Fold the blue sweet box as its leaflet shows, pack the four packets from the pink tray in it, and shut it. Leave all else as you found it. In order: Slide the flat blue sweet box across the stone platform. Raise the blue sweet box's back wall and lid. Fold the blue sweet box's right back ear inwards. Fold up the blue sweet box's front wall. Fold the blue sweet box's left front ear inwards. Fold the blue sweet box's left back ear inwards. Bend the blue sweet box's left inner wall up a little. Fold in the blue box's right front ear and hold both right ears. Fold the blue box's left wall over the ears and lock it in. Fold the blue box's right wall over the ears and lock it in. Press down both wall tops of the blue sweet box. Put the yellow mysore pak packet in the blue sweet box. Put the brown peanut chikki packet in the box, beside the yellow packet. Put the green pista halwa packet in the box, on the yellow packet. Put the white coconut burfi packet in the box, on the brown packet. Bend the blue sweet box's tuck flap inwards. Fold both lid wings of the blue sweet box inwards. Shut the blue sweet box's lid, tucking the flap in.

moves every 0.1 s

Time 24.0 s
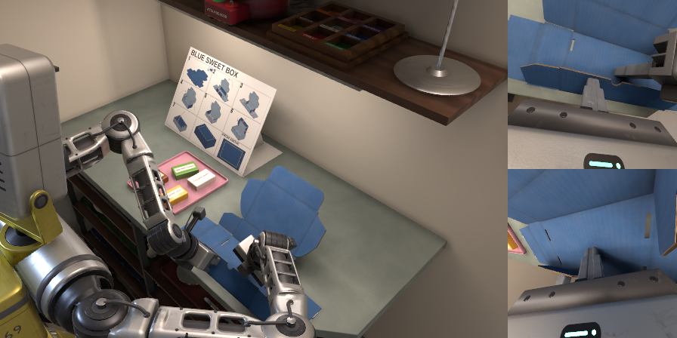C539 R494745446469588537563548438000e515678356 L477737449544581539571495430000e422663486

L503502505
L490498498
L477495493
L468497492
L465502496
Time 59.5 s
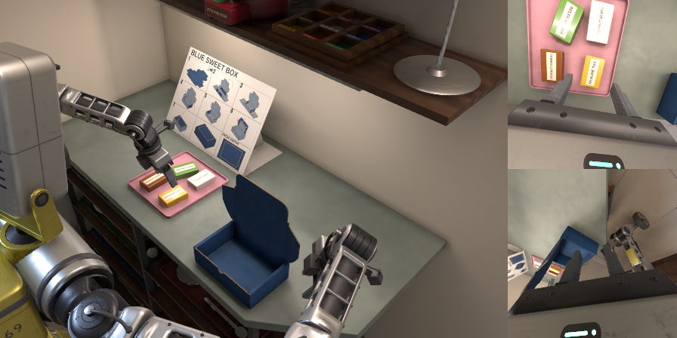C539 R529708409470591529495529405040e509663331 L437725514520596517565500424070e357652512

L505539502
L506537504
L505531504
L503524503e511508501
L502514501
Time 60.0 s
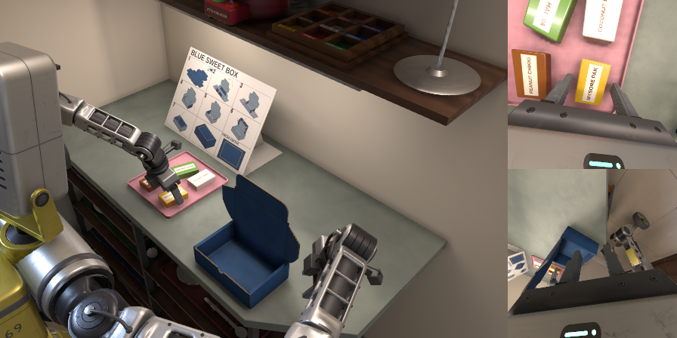C539 R529708409470591529495529405040e509663331 L440742515519597517565500424070e364659514

L501504501500500500496
L500500500
L500499500500500500496
hold
L500500500500500500496
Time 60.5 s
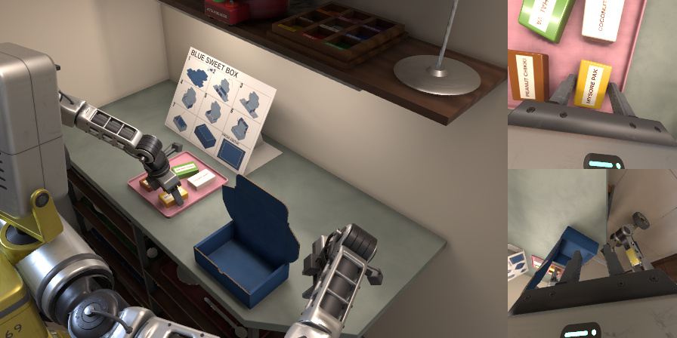C539 R529708409469591529495529405040e509663331 L440743515519597517565500424062e365659514

hold
L500500500500500500496
hold
L500500500500500500496
hold
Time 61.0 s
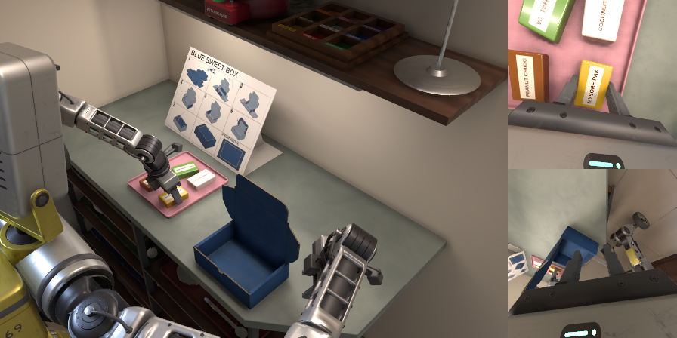C539 R529708409469591529495529405040e509663331 L440743515519597517565500424050e365659514

L500500500500500500496
hold
hold
hold
L509484480495500498500
L519468460491499496500
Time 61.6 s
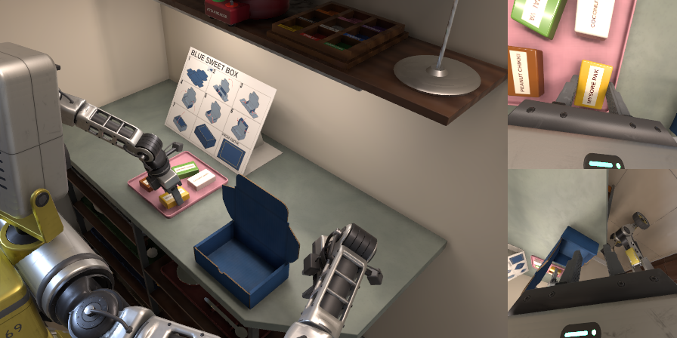C539 R529708409469591529495529404040e509663331 L443739510522597513565495424050e365658514

L528465449492499496500
R500500500 L532474447494499497500e532486494
L537481446496499498500e544486490
L539484447498498499500e551486485
L541487448
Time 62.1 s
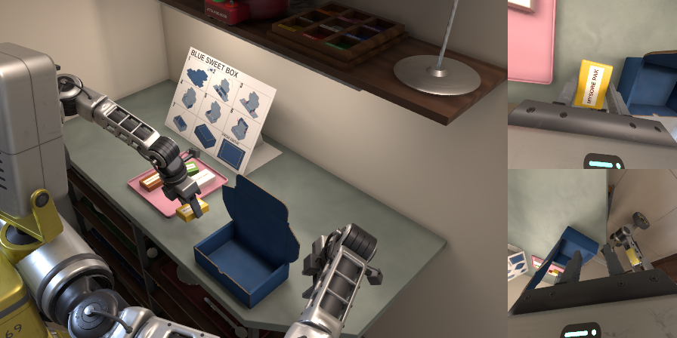C539 R529708409469591529495529404040e509663331 L461727482524597506567488427050e383651509

L542490448501498500500
L543492448502498501500
L543493449503499502500
L543495450504499502500
L544497451505499502500e551501448
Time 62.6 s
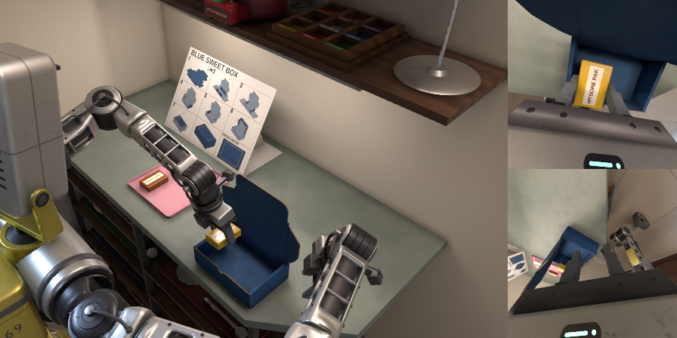C539 R529708409470591529495529404040e509663331 L484724455521597512570494428050e413649491

L545498451506499502500
L542499454506499502500
L526501471
L510501490
hold
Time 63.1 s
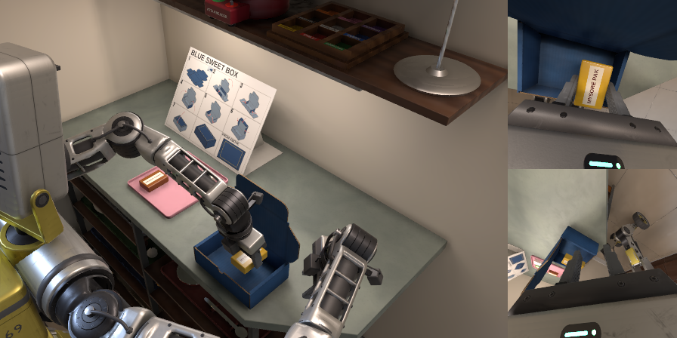C539 R529708409470591529495529404040e509663331 L498724440518597518571500429050e430653469

hold
hold
hold
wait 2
L502514502
L504530503
